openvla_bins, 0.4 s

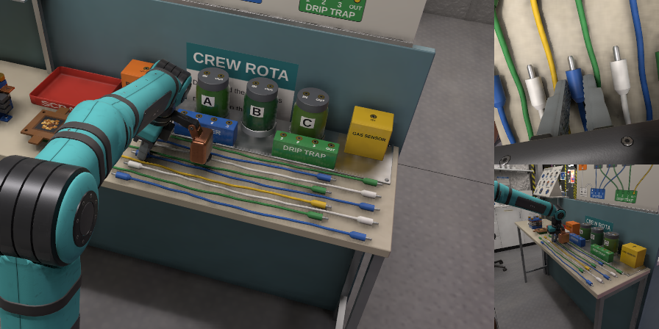R -251 -32 1272, -36 64 68, 25 -63 73, 16. Camera 860, 7 -74 -67

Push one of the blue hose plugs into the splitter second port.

128 129 128 127 128 128 0
